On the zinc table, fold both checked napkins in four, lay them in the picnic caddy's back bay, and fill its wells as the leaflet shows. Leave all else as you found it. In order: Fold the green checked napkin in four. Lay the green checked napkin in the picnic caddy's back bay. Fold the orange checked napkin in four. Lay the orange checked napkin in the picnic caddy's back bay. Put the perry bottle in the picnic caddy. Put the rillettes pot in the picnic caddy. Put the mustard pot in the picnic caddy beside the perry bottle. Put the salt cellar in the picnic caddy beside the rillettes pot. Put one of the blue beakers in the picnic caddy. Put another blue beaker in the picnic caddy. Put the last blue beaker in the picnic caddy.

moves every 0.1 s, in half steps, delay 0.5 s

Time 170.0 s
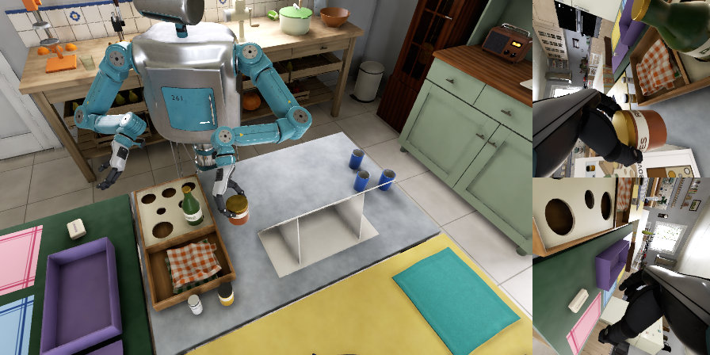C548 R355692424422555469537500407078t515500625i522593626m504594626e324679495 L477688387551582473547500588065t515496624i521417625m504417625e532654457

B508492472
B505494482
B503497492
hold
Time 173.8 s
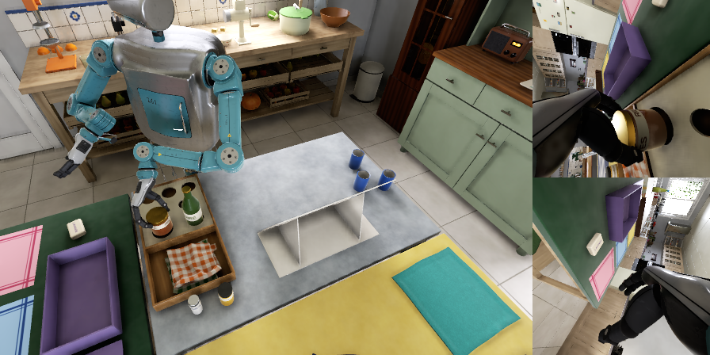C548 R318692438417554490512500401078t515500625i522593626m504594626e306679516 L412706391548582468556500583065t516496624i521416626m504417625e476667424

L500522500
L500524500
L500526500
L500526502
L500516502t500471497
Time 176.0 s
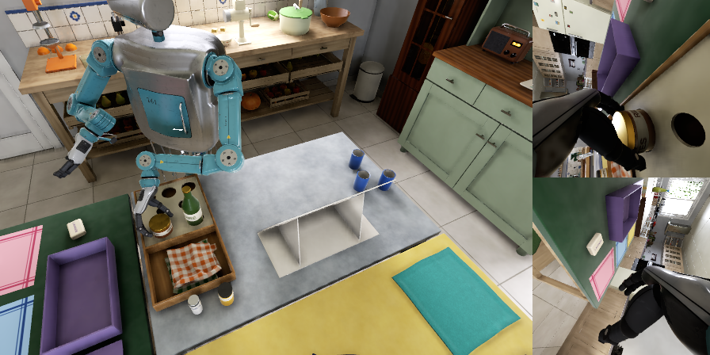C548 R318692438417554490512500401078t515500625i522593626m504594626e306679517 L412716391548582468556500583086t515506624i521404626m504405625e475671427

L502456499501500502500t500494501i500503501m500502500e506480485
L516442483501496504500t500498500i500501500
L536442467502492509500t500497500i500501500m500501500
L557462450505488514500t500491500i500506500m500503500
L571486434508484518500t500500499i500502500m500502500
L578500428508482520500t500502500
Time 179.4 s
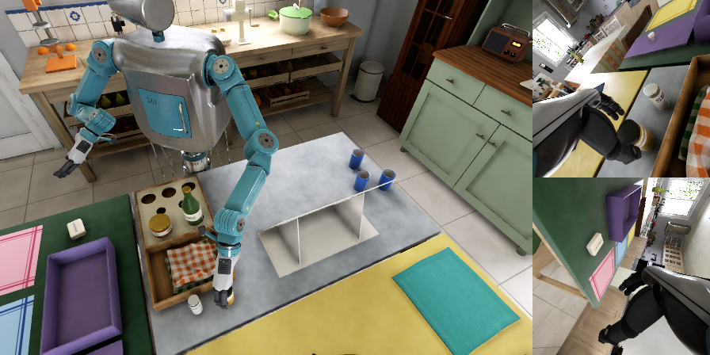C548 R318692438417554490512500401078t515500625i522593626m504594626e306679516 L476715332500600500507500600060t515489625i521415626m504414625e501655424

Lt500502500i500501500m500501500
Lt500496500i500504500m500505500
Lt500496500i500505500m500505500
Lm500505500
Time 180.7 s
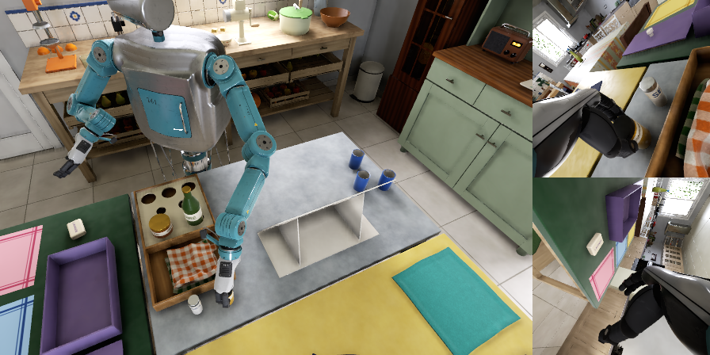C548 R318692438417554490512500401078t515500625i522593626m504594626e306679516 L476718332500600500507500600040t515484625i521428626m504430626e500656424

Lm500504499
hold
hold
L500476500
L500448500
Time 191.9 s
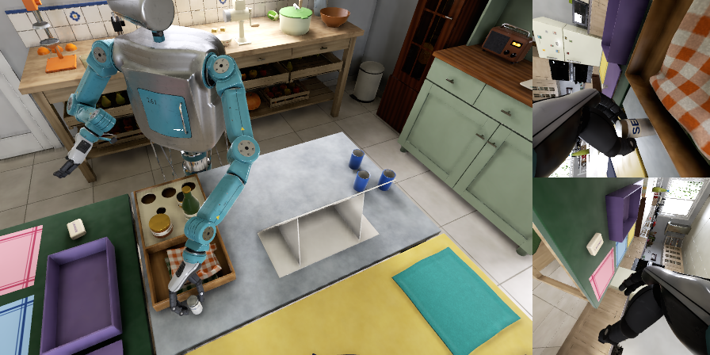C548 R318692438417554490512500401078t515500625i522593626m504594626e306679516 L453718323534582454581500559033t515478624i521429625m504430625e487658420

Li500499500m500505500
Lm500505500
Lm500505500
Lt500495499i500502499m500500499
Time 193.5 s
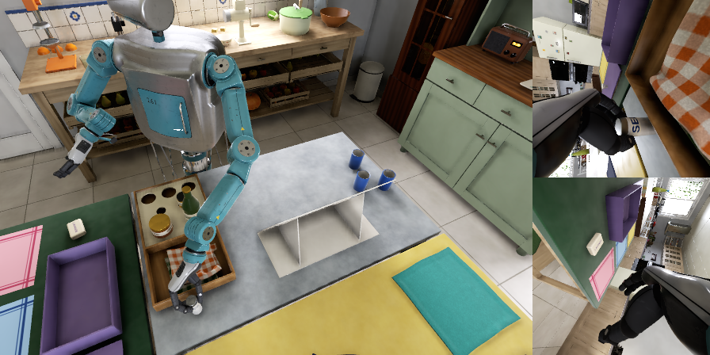C548 R318692438417554490512500401078t515500625i522593626m504594626e306679516 L453718323534582454581500559022t515474624i521433625m504441625e487658420

L486404523500498500500t501487497i500509498
L475424547500494500500
L460452573500490500500i500509497
L450476589502488500500m501504498
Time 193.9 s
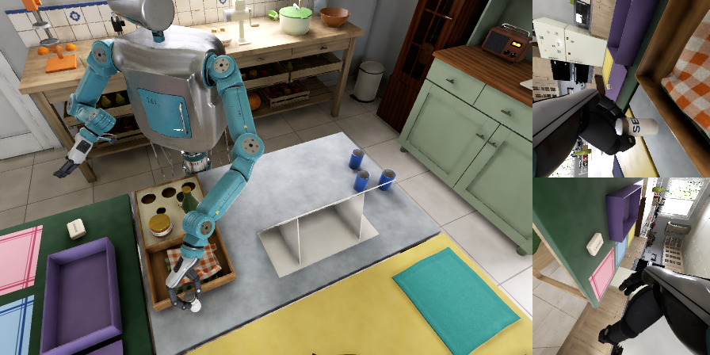C548 R318691438417554490512500401078t515500625i522593626m504594626e306679516 L453706323534582454581500559021t515474624i521434625m504442625e492653419

L447486596502488500500
L446490598500488500500
L444492598500490500500
L444494598502490500500
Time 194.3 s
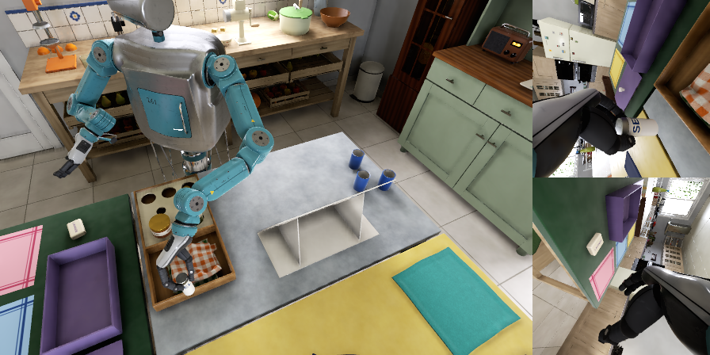C548 R318692438417554490512500401078t515500625i522593626m504594626e306679516 L449691330535582454579500561021t515474624i521434626m504442625e498650420

L444500598502488499500e470518497
L444504598500488498500e460522495
L444506600500488500500e451528497
L444512600502488500500
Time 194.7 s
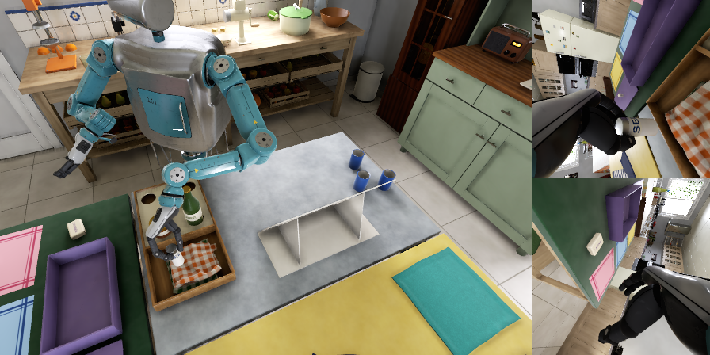C548 R318692438417554490512501401078t515500625i522593626m504594626e306679516 L438687351539582457574501568021t515474624i521434625m504442625e501653423

L444514598502488500500
L445518596502488499500
L445520596500488498500m500503499
L454518584500490500500
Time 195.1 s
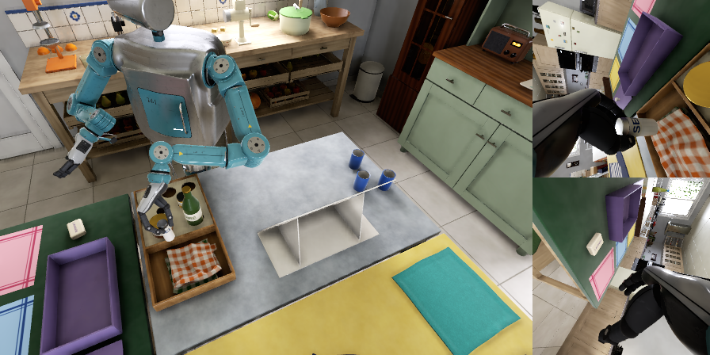C548 R318692438417554490512501401078t515500625i522593626m504594626e306679516 L427687371542582460568501573021t515474624i521434625m504442625e495657422

L464510559e453504499
L472506541e466432453
L483508531502496499500e469400437
L490510526502494499500e467420457
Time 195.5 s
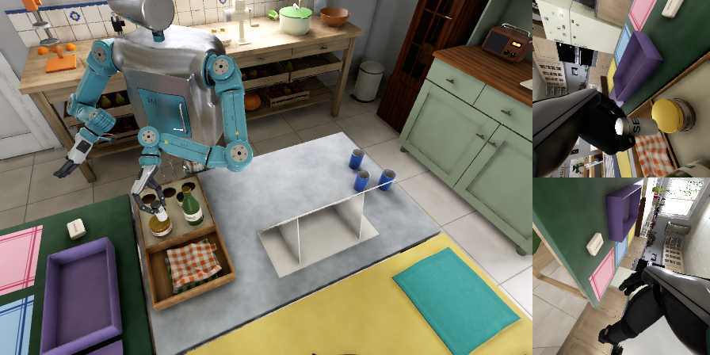C548 R318692438417554490512501401078t515500625i522593626m504594626e306679516 L415691394545582465561500580021t515474624i521434625m504442625e478666424

L487508530502494500500e461440474
L485522527e462460485
L489544520500498500500e473492500
L495554511e488516509
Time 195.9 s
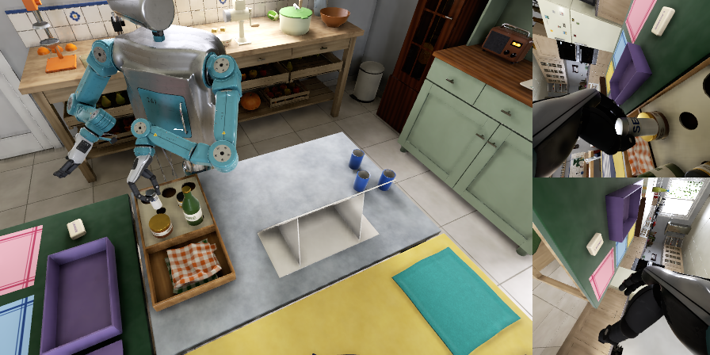C548 R318692438417554490512501401078t515500625i522593626m504594626e306679516 L408693405546582466558501581021t515474624i521434625m504442625e469657418

L499550504
L500534502
L500516500
hold
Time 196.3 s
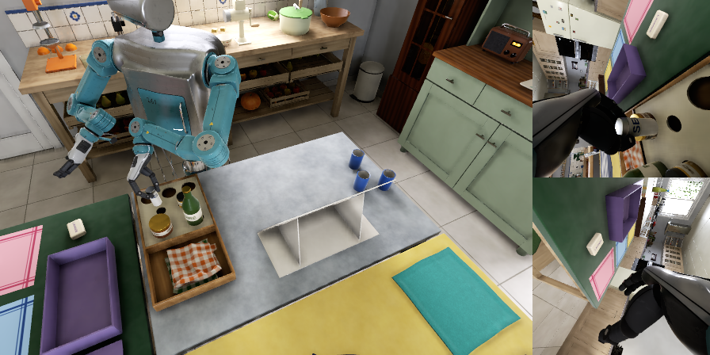C548 R318692438417554490512500401078t515500625i522593626m504594626e306679516 L406698410548582468556500583021t515474624i521434625m504442625e462649415

hold
L500498500
L500500502
L501508504
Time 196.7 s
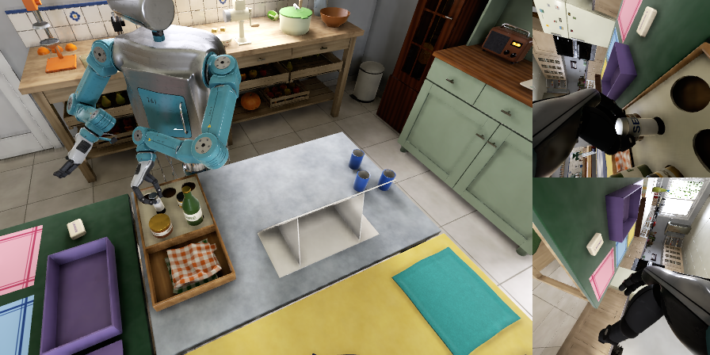C548 R318692438417554490512500401078t515500625i522593626m504594626e306678517 L406706411548582468556500583021t515474624i521434625m504442625e462653416

L501516504
L501518502
L500520502
L500524502
L500528500
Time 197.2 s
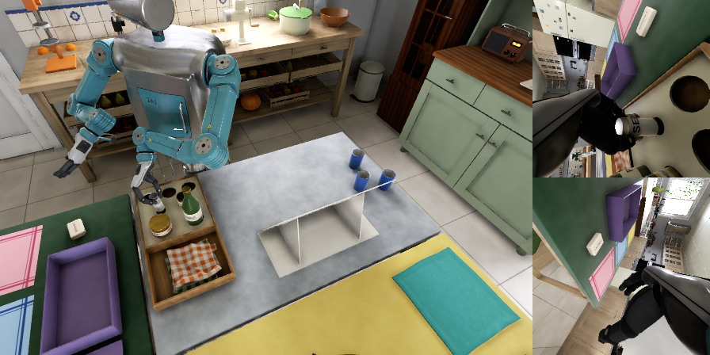C548 R318692438417554490512500401078t515500625i522593626m504594626e306678517 L406706411547582468556500583021t515474624i521434625m504442625e462653416

L500528500
L500524500
L500514502
hold
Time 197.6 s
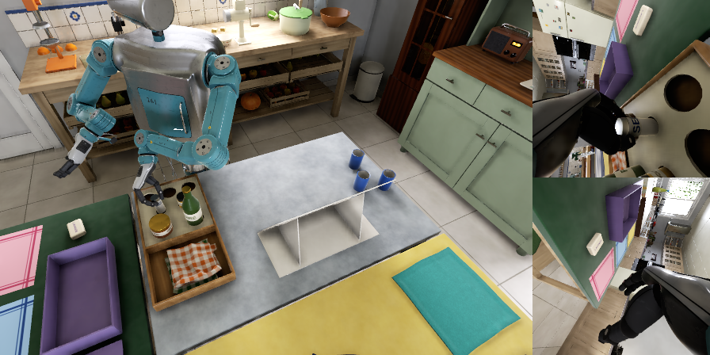C548 R318692438417554490512500401078t515500625i522593626m504594626e306678517 L406709412548582468556500583021t515474624i521434625m504442625e462655417

L500502502
hold
Lt501488497m500502499
Lt501495499i500504499m500501500
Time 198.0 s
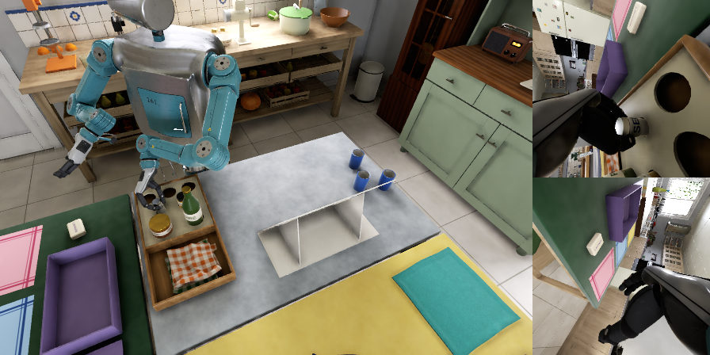C548 R318692438417554490512500401078t515500625i522593626m504594626e306678517 L406715411548582468556500583021t515474624i521434625m504442625e462658419

Lt500501500i500499500m500499500
Li500499500
Lt500502500i500499500m500498500
Lt501502500i500498500m500498500
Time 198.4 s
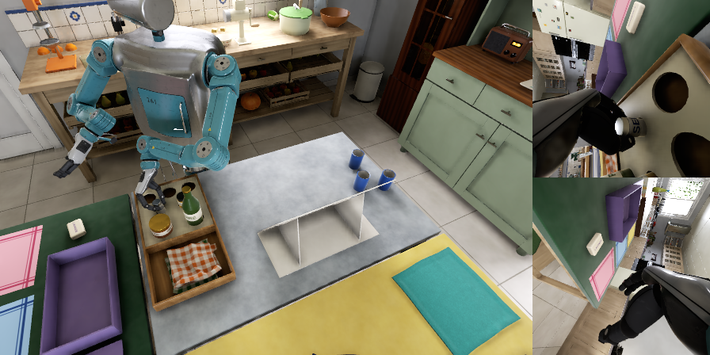C548 R318692438417554490512500401078t515500625i522593626m504594626e306678517 L406716412547582468556501583021t514474624i521434625m504442625e462658419

Lt501504500i500496500m500496500
Lt501509500i500490500m500484500
Lt500507500m500484500
Li500496500
Lt500501500m500496500
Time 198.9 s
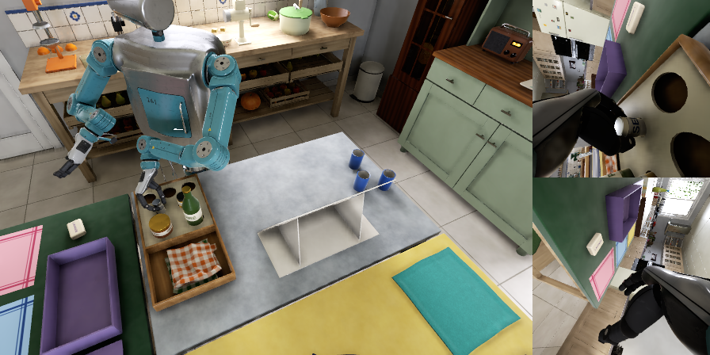C548 R318692438417554490512500401078t515500625i522593626m504594626e306678517 L406716412547582468556500583025t514476624i521431625m504440625e462658419

hold
hold
hold
L500478498e498486491
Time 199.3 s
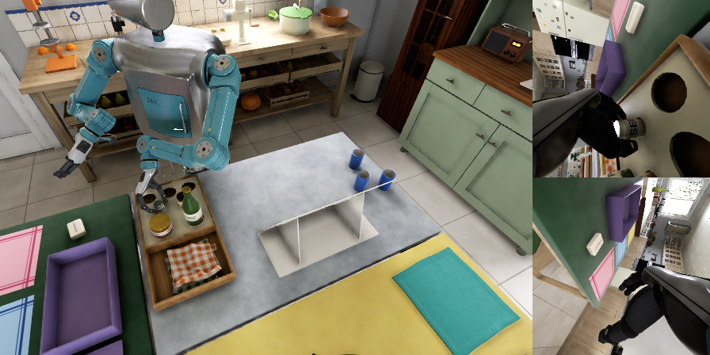C548 R318692438417554490512500401078t515500625i522593626m504594626e306678517 L406716412547582468556500583044t515483624i521422625m504425625e462658419

L500454498e499474485
L500436500500508500500
L501432502500518500500
L501446502500526500500
L501470502500532498500
L503486503500534498500
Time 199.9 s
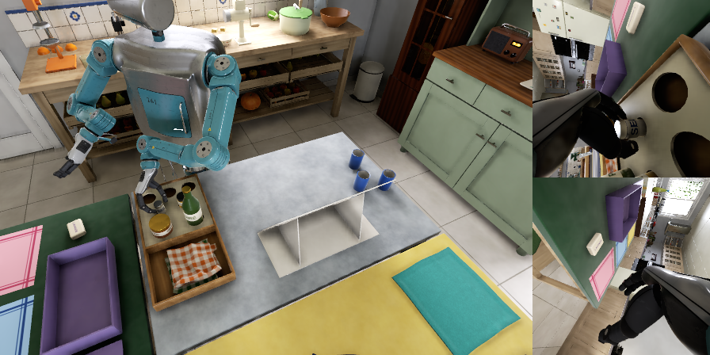C548 R318692438417554490512500401078t515500625i522593626m504594626e306679517 L406714412547582468556500583045t515483624i521423625m504423625e462657418

L504492501500536500500
L502494500500536500500e541470491
L503494503500534500500
L503494503500534500500
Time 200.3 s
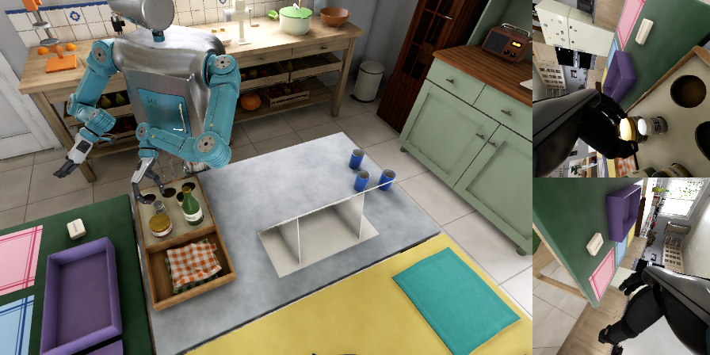C548 R318692438417554490512500401078t515500625i522593626m504594626e306679516 L406701412543582462565501576045t515483624i521423625m504423625e465650414

L504494501502536500500
L502494500502536500500
L504494501500536500500
L504494501500536500500e547470503
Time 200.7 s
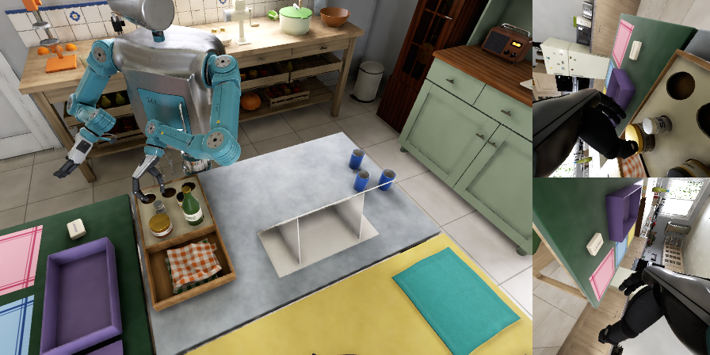C548 R318692438417554490512500401078t515500625i522593626m504594626e306679517 L406699412532582452583500556045t515483624i521423625m504423625e473644413

L504494501500534500500
L502494499502534500500
L502494499502532500500
L502496499500526500500
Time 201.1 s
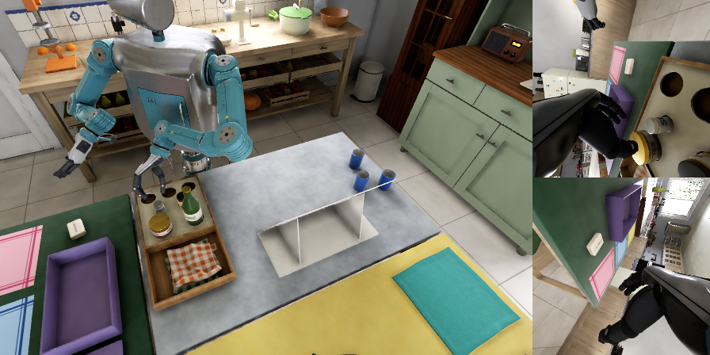C548 R318692438417554490512500401078t515500625i522593626m504594626e306679517 L406697412517582445595500530045t515483624i521423625m504423625e485638412

L502498500500518500500
L500498500500510500500
hold
hold
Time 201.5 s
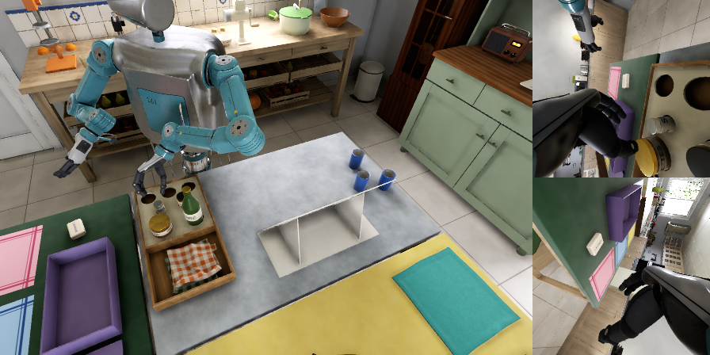C548 R318692438417554490512500401078t515500625i522593626m504594626e306679516 L406696412505582443600500508045t515483624i521423625m504423625e492633413

hold
hold
L502502500
hold
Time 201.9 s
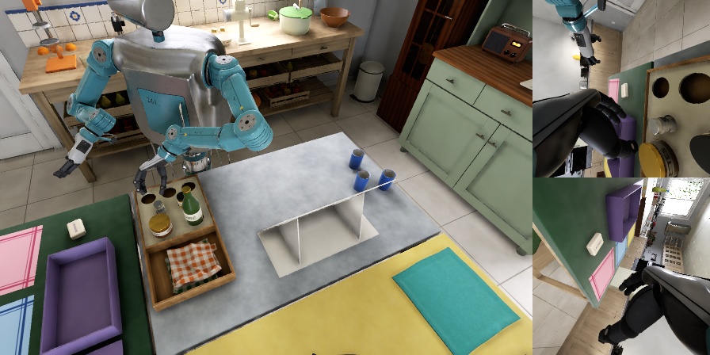C548 R318692438417554490512500401078t515500625i522593626m504594626e306679516 L406696412496582443600500494045t515483624i521423625m504423625e497630414

L500502500
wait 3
B498502503
B494508513
B488515527
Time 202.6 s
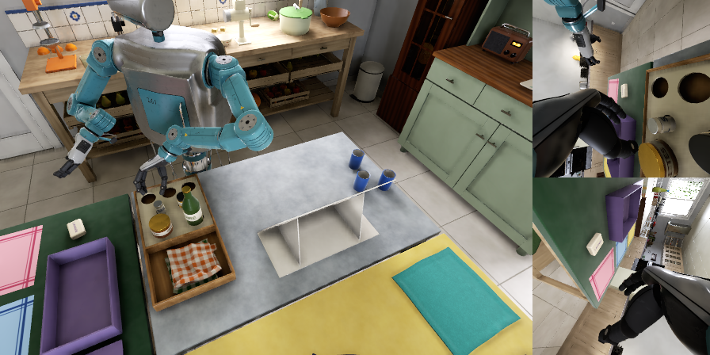C548 R318692438417554490512500401078t515500625i522593626m504594626e306679516 L406696412496582443600500493045t515483624i521423625m504423625e497631414

B482523540
B477530552
B472535561
B469537567
B467539571
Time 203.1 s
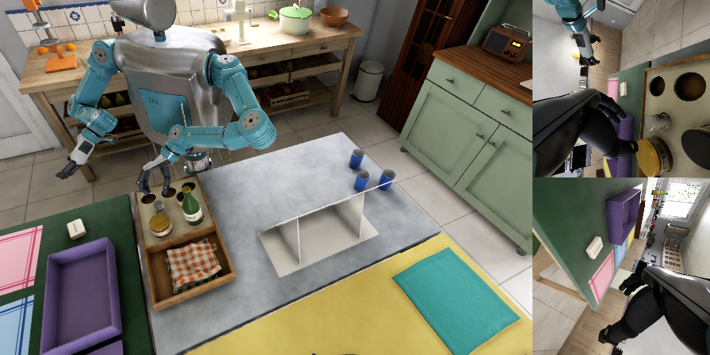C548 R322692436417555488515500401078t515500625i522593626m504594626e307679515 L411696413498582443600500496045t515483624i521423625m504423625e500631416

B466540572
B467539570
B470536565
B474532557
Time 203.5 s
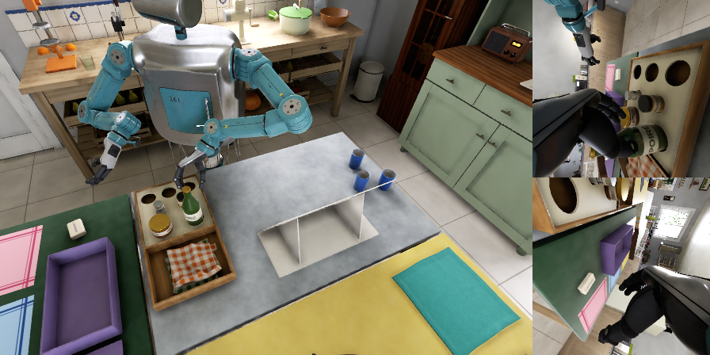C548 R354692428420554475531501405078t515500625i522593626m504594626e323679504 L445696420508582443599500513045t515483624i521423625m504423625e529631436

B479526547
B484520536
B490513523
B496506510
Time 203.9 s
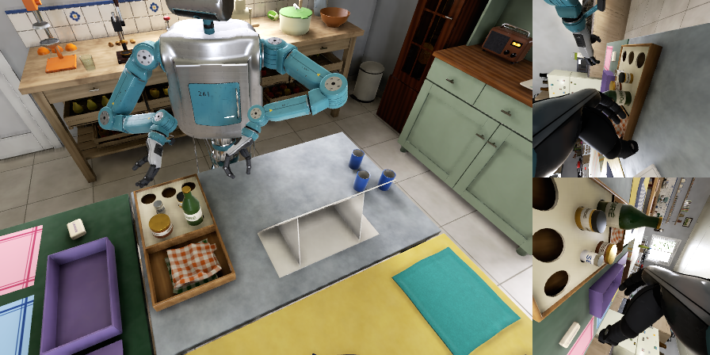C548 R400691427428554456553501415078t515500625i522593626m504594626e355679492 L491696440521582446593500536045t515483624i521423625m504423625e571631481

B500506508
B500514518
B498525533
B496536547
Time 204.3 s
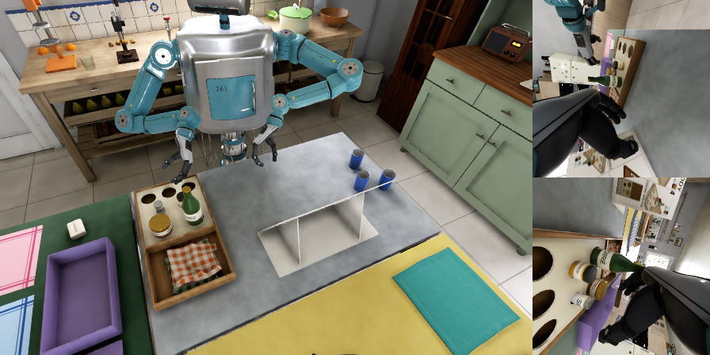C548 R420691430434554448562501421078t515500625i522593626m504594626e368679490 L509696453526582449589500546045t515483624i521423625m504423625e584631501

B494544557
B493549565
B493553570
L501500502 B493555573
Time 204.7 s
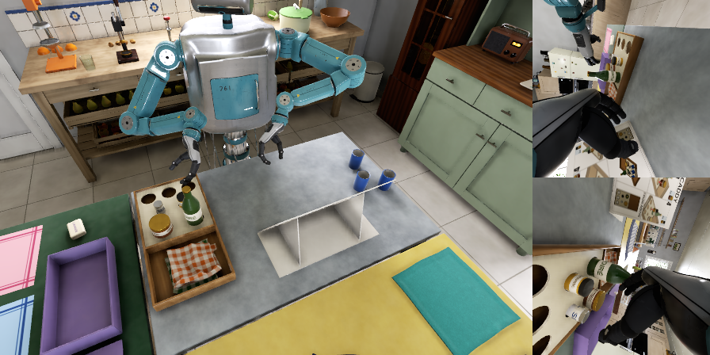C548 R433692429437555444567500425078t515500625i522593626m504594626e378679486 L520696458530582451585500552045t515483624i521423625m504423625e593631512

B493554572
B493552568
B494547562
B495540554
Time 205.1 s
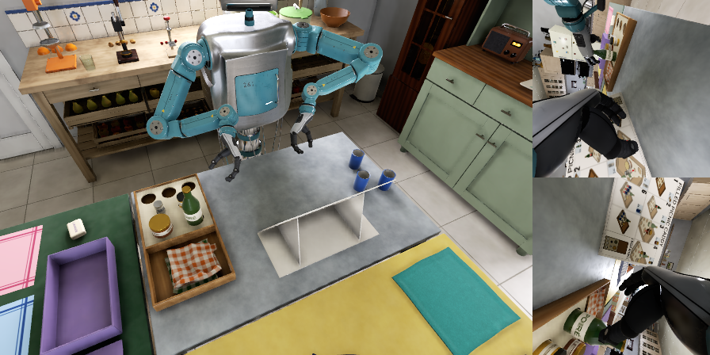C548 R477692434449554433580501440078t515500625i522593626m504594626e412679479 L557696479539582458574500567045t515483624i521423625m504423625e617631547

B496532544
B497523531
B499513517
hold
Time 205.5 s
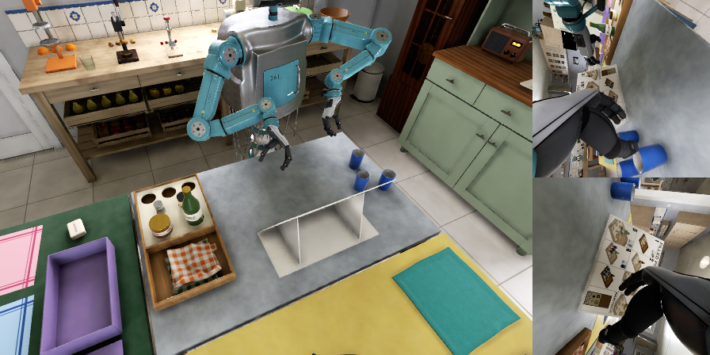C548 R522691449464554424591501458078t515500625i522593626m504594626e449679479 L591696510547582467558500581045t515483624i521423625m504423625e636631588

hold
hold
hold
hold
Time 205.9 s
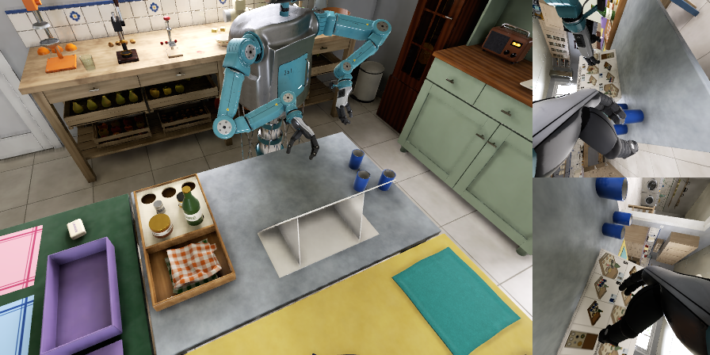C548 R542691460472554421594501467078t515500625i522593626m504594626e466679482 L604696527550582471549500587045t515483624i521423625m504423625e641631610

hold
hold
hold
R521502509502496499500i500498500m500498500 L507500506499494506500
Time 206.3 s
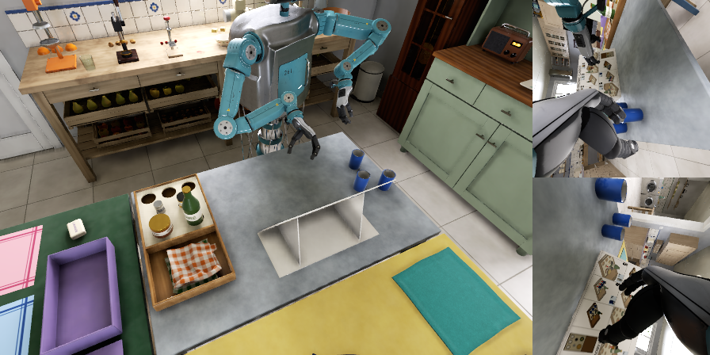C548 R541692459472554421594500467078t515500625i522593626m504594626e466679482 L604696527550582472550500587045t515483624i521423625m504423625e641631609

R541506516506492499500t500502500m500499499 L512500509499488512500
R564510523511488498500t501508500i499494500m500497499 L519502515498484518500
R580514529515484499500t500499500i499500500m500500499 L525502518497478522500
R590514536515482499500t500505500i500496500m500497500 L528502519496476524500
R592514536515482497500t500498500i500502500m500500501 L528502521498476524500
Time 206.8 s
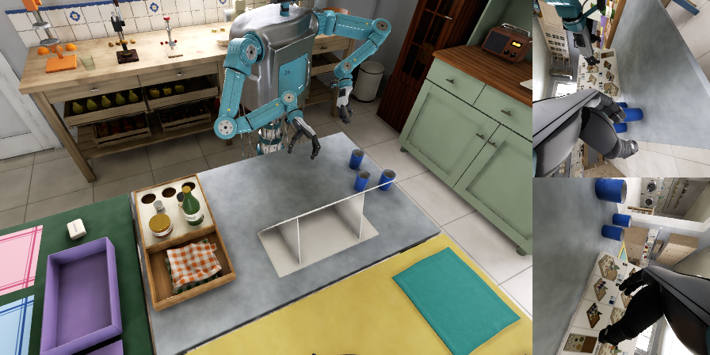C548 R542692459473555421595500468078t515500625i522593626m504593626e467679482 L604696527550582472549500587045t515483624i521423625m504423625e641631610

R593516534515482497500i500502500 L528504521498474526500
R591516534515482497500m500501500e566502509 L528504521496474526500
R592514536517482498500 L528502521496474524500
R593514534517482498500 L528502521498476524500
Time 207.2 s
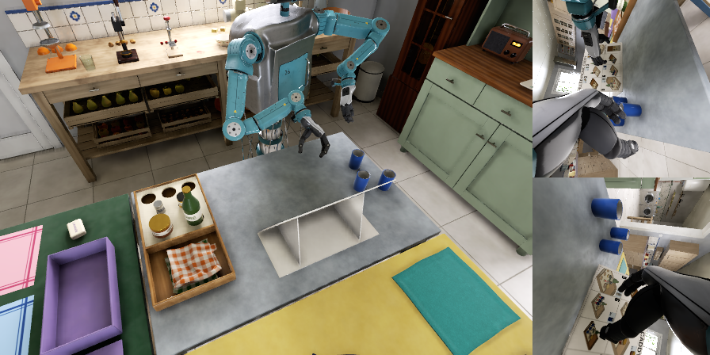C548 R557694464480561423597502477072t515503625i521589626m504591625e480683485 L608696530541588477536508593045t515483624i521423625m504423625e641632619

R593516534515480497500 L528504521498476526500
R591516534515480495500 L528504521496476526500
R589514533515482495500 L528504521496476524500
R583514530515484497500 L526502519497476522500
